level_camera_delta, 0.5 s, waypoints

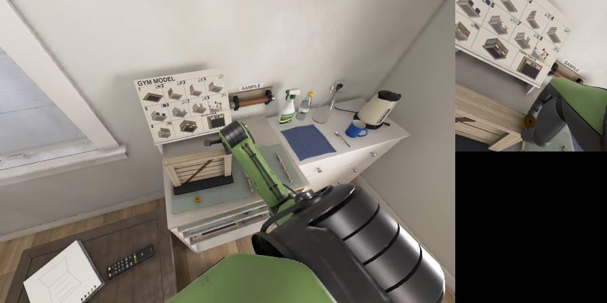R -1 560 456, 1 100 1, -5 -1 100, 14, tips 15 26 124, 15 65 126, 7 45 69, -10 42 61. Base. Head -33 52. Camera 791, 0 79 62, 100 0 0

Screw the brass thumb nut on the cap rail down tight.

R500500500500500500501t486501500i514499499m500500499r500500499 B500500500
